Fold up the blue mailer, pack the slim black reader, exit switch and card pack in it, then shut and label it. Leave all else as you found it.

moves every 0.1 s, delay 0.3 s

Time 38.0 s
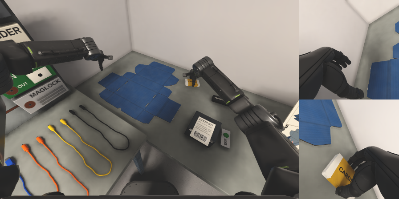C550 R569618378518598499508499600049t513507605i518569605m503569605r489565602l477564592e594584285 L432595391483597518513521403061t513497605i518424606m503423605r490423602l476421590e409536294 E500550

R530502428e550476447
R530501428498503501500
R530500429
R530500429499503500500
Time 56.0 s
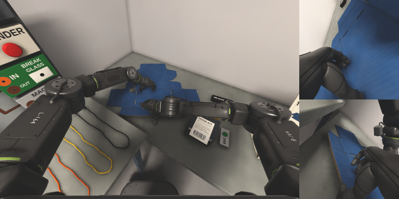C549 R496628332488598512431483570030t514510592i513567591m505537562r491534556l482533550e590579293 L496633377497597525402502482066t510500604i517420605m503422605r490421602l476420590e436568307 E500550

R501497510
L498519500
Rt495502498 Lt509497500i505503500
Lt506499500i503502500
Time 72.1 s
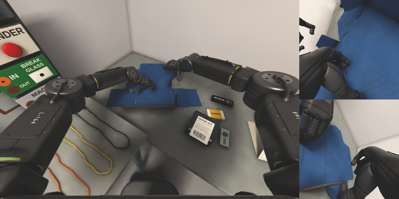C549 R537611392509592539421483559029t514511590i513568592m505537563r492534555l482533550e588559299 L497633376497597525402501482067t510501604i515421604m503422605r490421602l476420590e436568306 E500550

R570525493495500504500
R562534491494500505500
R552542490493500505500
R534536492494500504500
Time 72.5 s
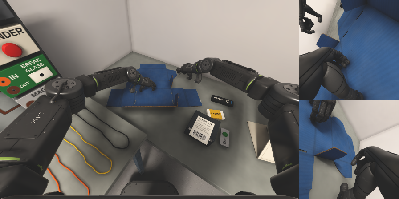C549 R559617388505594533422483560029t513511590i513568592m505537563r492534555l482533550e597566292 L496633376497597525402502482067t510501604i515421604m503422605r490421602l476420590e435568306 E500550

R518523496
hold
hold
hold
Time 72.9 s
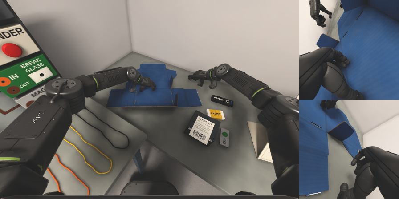C549 R575628384500596527423483561029t513511590i513568592m505537563r492534555l482533550e597573289 L496633376497597525402502482067t510501604i515421604m503422605r490421602l476420590e435568306 E500550

hold
R497512503
R496521504499499500500
R496525504
R496521503
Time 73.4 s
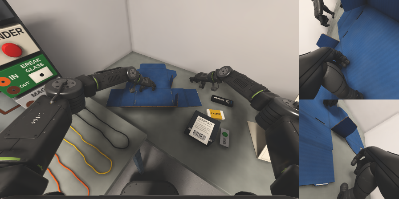C549 R576629384500596526423483561029t513511590i513568592m505537563r492534555l482533550e597574289 L496633376497597525402502482067t510501604i515421604m503422605r490421602l476420590e435568306 E500550

R492514502500500500500e495504502
R488507502e499499502
R489503502
hold
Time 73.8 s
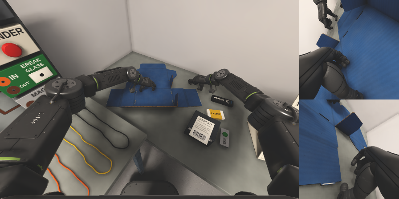C549 R575635384499597526422483560029t513511590i513568592m505537563r492534555l482533550e593577291 L496633376497597525402502482067t510501604i515421604m503422605r490421602l476420590e435568306 E500550

hold
hold
Rt503502500
Rt504502500
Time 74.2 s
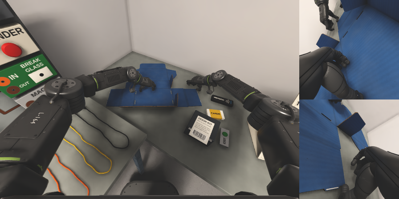C549 R572636385499596526422483561030t511510591i513568592m505537563r492534555l482533550e593576291 L496633376497597525402502482067t510502604i515422604m503422605r490421602l476420590e435568306 E500550

R496502502
R496500502
R495497502t504503499
R495493502
R494488502
R492484502t505504498
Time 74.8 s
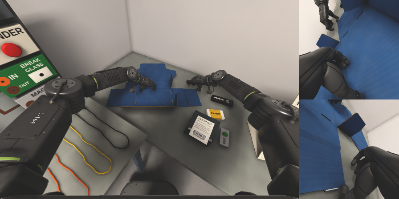C549 R572635384499597526422483560030t511509591i513568592m505537563r492534555l482533550e593576291 L496633376497597525402502482067t510502604i515422604m503422605r490421602l476420590e435568306 E500550

R491482502t506504498
R489482502
R487483502
R485484502t506503498
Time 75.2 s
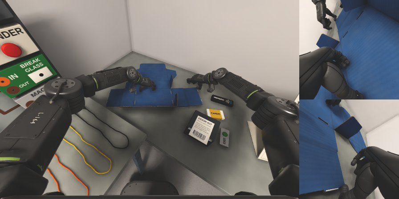C549 R571631385499596526422483560029t511511591i513568592m505537563r492534555l482533550e595573291 L496633376497597525402502482067t510502604i515422604m503422605r490421602l476420590e435568306 E500550

R486487502
hold
hold
hold
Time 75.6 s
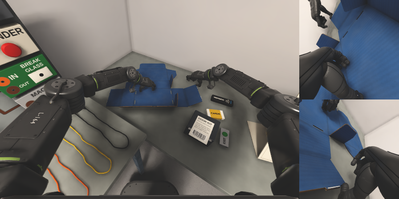C549 R569625385499596526422483560028t513512590i513568592m505537563r492534555l482533550e597570290 L496633376497597525402502482067t510501604i515422604m503422605r490421602l476420590e435568306 E500550

Rt505500499
hold
R498504502
R509509501499500501500t505499499
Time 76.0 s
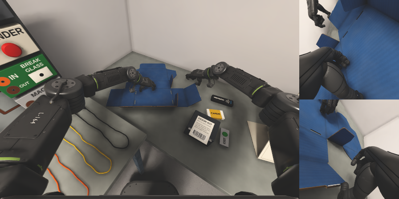C549 R568623385499597526422483560027t513513590i513568592m505537563r492534555l482533550e597569290 L496633376497597525402502482067t510501604i515421604m503422605r490421602l476420590e435568306 E500550

R522516499498500502500
R525529495497500505500t504498499
R520537492497500507500
R510534493497500506500t499498500
R500523496t496498501
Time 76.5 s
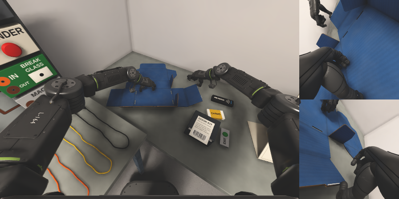C549 R573627384497597525422482560027t517513590i513568592m505537563r492534555l482533550e597572290 L496633376497597525402501482067t510501604i515421604m503422605r490421602l476420590e435567306 E500550

R485511500
R473503501t497500500e501498500
R472493501t498500500e505492500
R478481502e509485499
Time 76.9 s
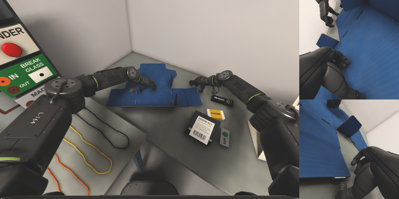C549 R575635382492597523423479561029t515511591i513568592m505537563r492534555l482533550e595577289 L496633376497597525402502482067t510501604i515421604m503422605r490421602l476420590e435567306 E500550

R480463502
R475450502
R468443502
R463445502t502502499
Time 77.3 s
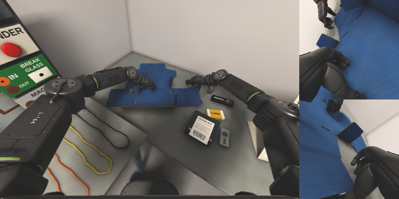C549 R567630381492597523423480561030t511510591i513568592m505537563r492534555l482533550e597574289 L496633376497597525402502482067t510502604i515422604m503422605r490421602l476420590e435568306 E500550

R458452502
R455459502t502502499e495473508
R455468502e491478510
R458477501e490481510
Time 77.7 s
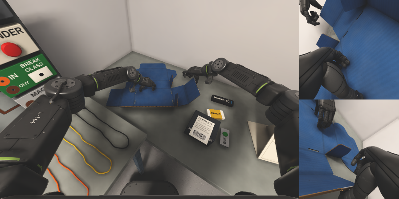C549 R557612382492597523423480561029t512511591i513568592m505537563r492534555l482533550e600564290 L496633376497597525402502482067t510501604i515421604m503422605r490421602l476420590e435567306 E500550

R471487501t501500500
R485492501
R505484499498499500500
R520473495495498500500
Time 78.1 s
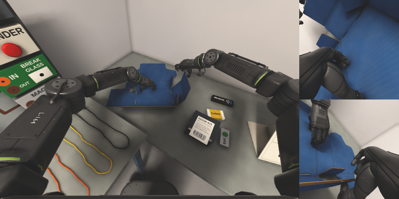C549 R545603381492597523423480561028t513512590i513568592m505537563r492534555l482533550e597558293 L497633376497597525402502482067t510501604i515421604m503422605r490421602l476420590e435567306 E500550

R531469484491495502500t501499500
R534474474489492505500
R526484476491493506500t500499500
R515493486494495504500t499500500
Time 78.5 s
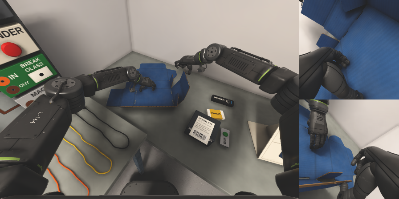C549 R548596379491598519422482560028t514512590i513568592m505537563r492534555l482533550e599555292 L496633376497597525402502482067t510501604i515421604m503422605r490421602l476420590e435567306 E500550

hold
Rt499500500
R499502502
hold
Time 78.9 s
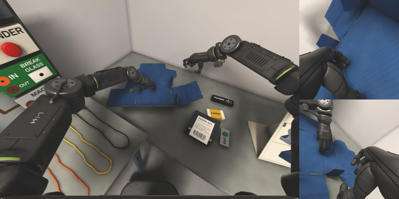C549 R555592373486598510419482557029t513511590i513568592m505537563r492534555l482533550e604555288 L496633376497597525402502482067t510501604i515421604m503422605r490421602l476420590e435567306 E500550

Rt500500501i500501501
Rt501496506i500505507m500500509r500500502l500500501
Rt503490512i502515512m499509527r499502522l502497510
Rt499483512i503522509m498533540r498523543l499508533
Rt498484507i504513505m499550532r496545544l495534540
Rt500489502i503503502m499545516r499554525l493555525
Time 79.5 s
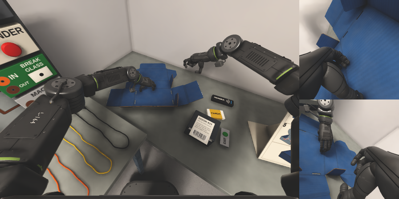C549 R555592372486598510419483556032t514509594i513571596m505536567r492533556l482532550e604555288 L496633376497597525402502482067t510501604i515421604m503422605r490421602l476420590e435567306 E500550

Rt500494500l495548505
Rt500497499i501500500r501516499l498524496
Ri501502500r500506499l500507497
Rt499499500l500504498
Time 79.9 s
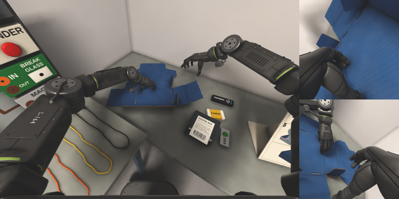C549 R555592372486598510419483556081t513491604i517588604m503585606r489579604l477571592e604555288 L496633376497597525402502482067t510501604i515421604m503422605r490421602l476420590e435567306 E500550

R496503502500498499500t499509501i500493501m500496500r500496499l501498501 L496509500
R489506502499495498500t500510501m500490500r500490500l500495502 L495489500
R482509501498491497500i500492501m500495500r500494500l500496502 L494470498498500500500
R476510499498488496500t500504500i500496500m500495500r500495500l500497501e482500514 L493454491496496497500e476467500
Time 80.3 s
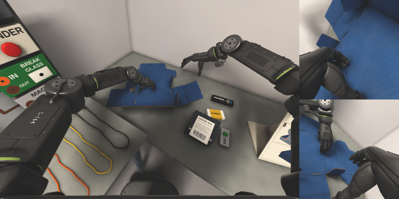C549 R555592372486598510419483556081t513489603i518589604m503589605r489589602l476586587e604555288 L496633376497597525402502482067t510501604i515421604m503422605r490421602l476420590e435567306 E500550

R475508496499487496500t500504501i500498500m500499500l500499501e480499516 L490445482494492494500t501501500i501500500e468461497
R474508494499486495500t500501500m500497500l500498501 L488449474493487490500
R480507497499489496500 L490464478493488491500
R488506499m500498500l500499500 L493480487
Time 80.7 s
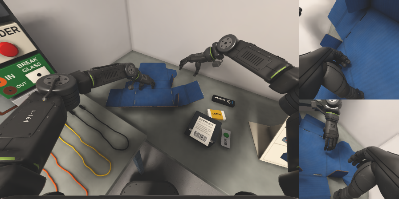C550 R550595371488599507414486549068t513500604i518579605m503582605r489581602l477581589e600554288 L495624373497597522402502480065t512499605i517422605m503422605r490421602l476420590e428558303 E500550

hold
Rl500501500
Rl501499501
hold
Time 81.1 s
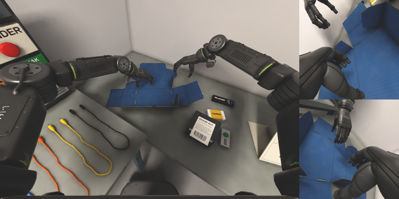C550 R544597371491600504408490539066t513501604i518579605m503579605r489579602l477579590e596555293 L492613368503599516405508469066t513500605i518421605m503422605r490421602l476420590e421552302 E500550

R498499497l501500500 L500496497500499499500
R497499496500499500500l500501499 L500490496500498498500
R492501495500496499500 L499481491498494495500
R485505496500493498500 L494472483496490492500
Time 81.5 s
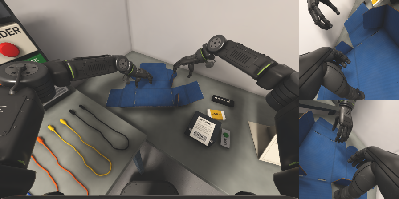C550 R544597371491600504408490539066t513500604i518579605m503579605r489579602l477578590e595555292 L492613368504599515405508469066t513500605i518421605m503422605r490421602l476420590e420552302 E500550

R479510497500490496500 L489470475494485490500
R475513498501489496500l499503499 L483474470495482489500e468468481
R473516500502490495500 L480484467497480490500e470466479
R473518502505493496500 L478496465499480492500e473468478
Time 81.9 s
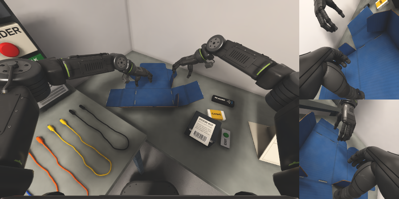C550 R541598370492600504406491534066t513500604i518579605m503579605r489579602l478577591e593555294 L492607365508599514409513462066t513500605i518421605m503422605r490421602l476420590e414547299 E500550

R474521503507495496500 L477506462501481494500e469489477
R473524504509496496500 L476512459502481495500e459521473
R471526504510497496500 L475514458504479495500e454542469
R469527505511497496500 L473514459505477494500
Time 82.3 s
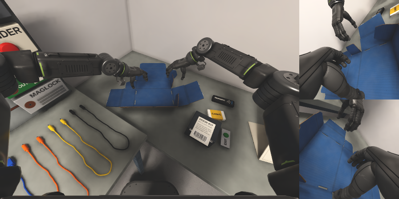C550 R534604371497600506403495524066t513500604i518579605m503579605r489579602l477580590e587558297 L486602355515598514421520443066t513500605i518421605m503422605r490421602l476420590e405537292 E500550

R470528505511497496500 L471513461506476494500
R476530504509497496500 L471513461506475495500
R483533502507497497500 L473515464506477495500
R489536501 L480525480505482496500
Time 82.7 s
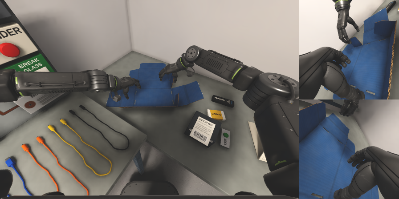C550 R525612373501599516402498520066t513500604i518579605m503579605r489579602l477580590e583561299 L478608342516597520437526427066t513500605i518421605m503422605r490421602l476420590e390551281 E500550

R494536500 L487532497503488498500
R497526500502500500500 L494528506
hold
hold
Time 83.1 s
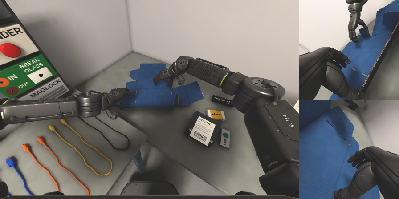C550 R519623375503597523402499517066t513500604i518579605m503579605r489579602l477580590e578567300 L469613333515594530457534416066t513500605i518421605m503422605r490421602l476420590e385562274 E500550

hold
hold
hold
hold
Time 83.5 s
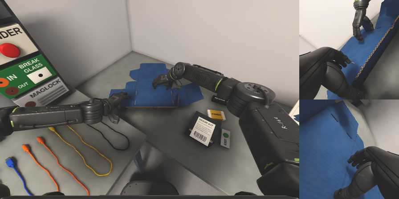C550 R518628375503597524402499518066t513500604i518579605m503579605r489579602l477580590e577569300 L468619335514594531460534415066t513500605i518421605m503422605r490421602l476420590e385564274 E500550

R501499498
R501498497
R502497496 L501499500
hold
hold
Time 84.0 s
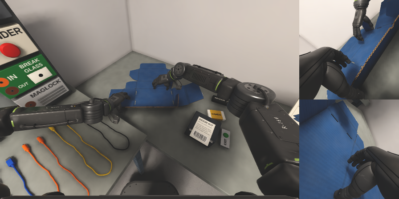C550 R519628374503597524402499518066t513500604i518579605m503579605r489579602l477580590e577569300 L468619335514594531460534415066t513500605i518421605m503422605r490421602l476420590e385564274 E500550

hold
hold
R500502499
R500512501
R500520503499500500500
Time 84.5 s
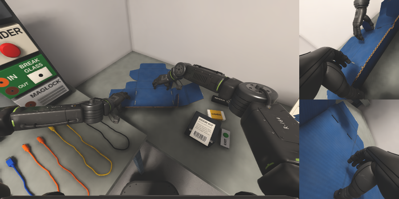C550 R519628374503597524402499518066t513500604i518579605m503579605r489579602l477580590e578569300 L468619335514594531460534415066t513500605i518421605m503422605r490421602l476420590e385564274 E500550

R501521503
R501516502
R501512501
R501512501
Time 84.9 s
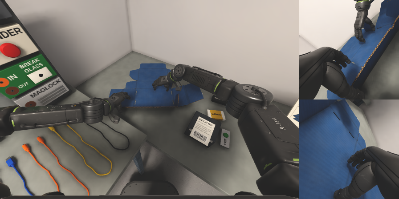C550 R519632375503597523402499517066t513500604i518579605m503579605r489579602l477580590e575572300 L468619335514594531460534415066t513500605i518421605m503422605r490421602l476420590e385564274 E500550

hold
Rt501500501
Ri501500500
R502512501
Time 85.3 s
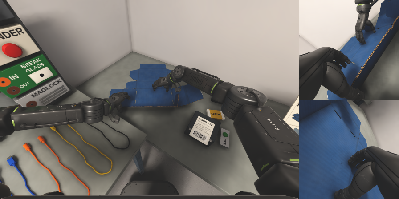C549 R519633377502597524402498517066t512500604i517579605m503579605r489579602l477580590e574573302 L468619336514594531460534415066t513500605i518421605m503422605r490421602l476420590e386564276 E500550

hold
hold
hold
Lt500502500i499498501m500507499r500503500
Lt500505500i497494500m500523491r500517496l502510503
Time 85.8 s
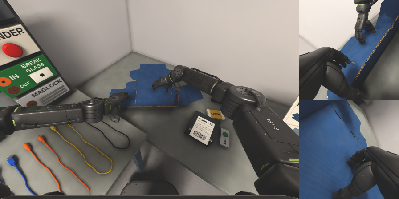C549 R519633377503597524402499518067t512499605i517578605m503579605r489579602l477580590e573573302 L468619337514594531460534415066t513500605i518421605m503422605r490421602l476420590e386564276 E500550

Rt501501500i501502500 Lt500508499i496492499m501538473r501538482l504533498
Lt500508498i496492498m502533461r502541462l506547478
Lt500506499m502518468r502527459l504535462
Rt501501500i502502501 Lr501508473l501515464
Lm500501494r501501491l500500479
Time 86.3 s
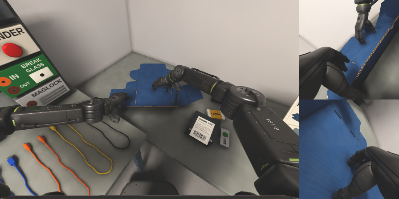C549 R519633377503597524402499518067t512499605i517578605m503579605r489579602l477580590e573573302 L468619337514594531460534415059t513506604i515415605m504453589r490449593l479443592e386564276 E500550

Rt501501500 Lr500500498l501500494
R502513501 Lr500501497l501499497
R501514501 Lr500500497
Ll500500499
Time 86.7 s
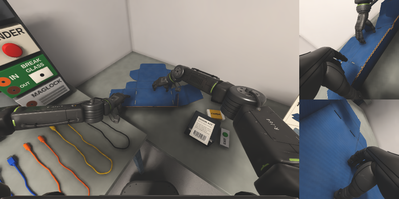C549 R519633377502597524402498518066t513500604i518579606m503579605r489579602l477580590e574573302 L468619337514594531460534415061t513511603i513410604m505463563r492466559l482468552e386564276 E500550

Ll500500499
hold
R502514501500500498500t501501501i501502499
hold
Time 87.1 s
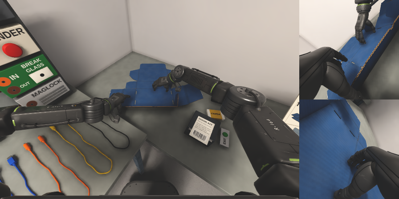C549 R519633377502597524402498518066t513500604i518578606m503579605r489579602l477580590e573573302 L468619337514594531460534415061t513511603i513410604m505463563r492466556l482467550e386564276 E500550

hold
R502514501
hold
hold
hold
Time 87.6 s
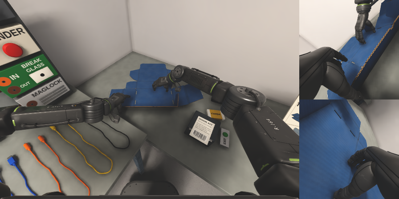C549 R519633377503597524402499518066t513500605i518578605m503579605r489579602l477580590e573573302 L468619337514594531460534415061t513511603i513410604m505463563r492466556l482467550e386564276 E500550

hold
hold
hold
Rt501501500
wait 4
Rt501502500
Ri501503501
L500505509t500492501i500510500
Ri501502501 L499513525500500499500t500491499i500510499e507501510
L500514542t500492498i500509497
L505505557499500500500t500494495i500505495
Rt501500500 L516495560495500502500t500491500i500507501m500500499r500500499
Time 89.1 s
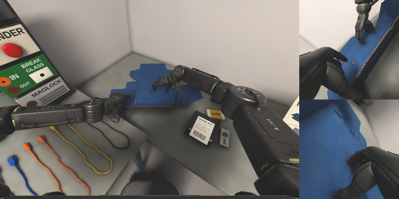C549 R519633377502597524402498518066t513501604i518579606m503579605r489579602l477580590e573573302 L468619338514594531460534415054t513507604i513416604m505463563r492466556l482467550e386565277 E500550

Ri501502499 L534491555490500505500t501480501i501518500m500500497r500500498l500500498e548473550
L550494540485500507500t502472500i502526498r500500497
Rt501501501 L562500520483500508500t503475498m500500497l501500498
L563507497485500507500t502481497i501513497m500500497r500500498l501500498
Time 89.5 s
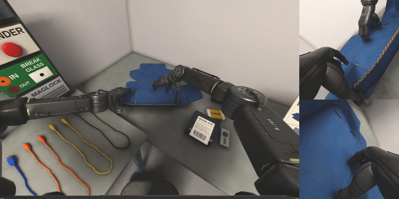C549 R519633377502597524402498518066t512500604i517579606m503579605r489579602l477580590e574573302 L470621354514595528460532414041t512498602i513425602m505463562r492466555l482467550e396561288 E500550

L556516475489500505500t500518498i498481499m500500503r500500502l500500502e545501524
Ri501502500 L542519468t499519489i498483492r500500502l500500502e530508514
L525515475497500502500t499527489i498480496e516506507
R501513501 Lt498522493i499488501r500500501l500500501e508506503
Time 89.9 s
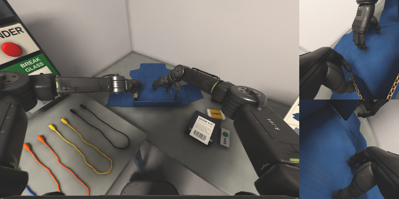C549 R519632377503597524402499518066t513500605i518579605m503579605r489579602l477580590e573573302 L490621357506599511458512410007t513474601i515447599m505463559r492466553l483467547e414555301 E500550

L504503496t499518498
L497497505t501512501
Ri501502500 L487486518500500499500t502507500
L476474528502501499500t501504501
